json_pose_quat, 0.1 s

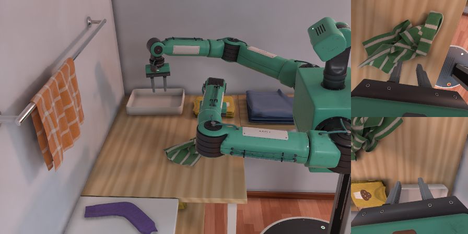R 729 -362 1001, 0 1 -100, 99 16 0, 43. L 484 -166 916, 10 -13 -99, -100 -3 -9, 35. Base. Camera 458 1233 1807, 11 -85 -51, -99 -9 -6
{"right": {"position": [0.729, -0.362, 1.001], "rotation": [0.003, -0.648, -0.762, -0.002], "gripper": 0.043}, "left": {"position": [0.484, -0.166, 0.916], "rotation": [0.014, 0.715, -0.695, 0.081], "gripper": 0.035}, "base": [0.000, 0.000, 0.000]}

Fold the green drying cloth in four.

{"right": {"position": [0.723, -0.340, 0.985], "rotation": [0.019, -0.628, -0.778, -0.008]}, "left": {"position": [0.495, -0.148, 0.916], "rotation": [0.023, 0.766, -0.639, 0.073]}}
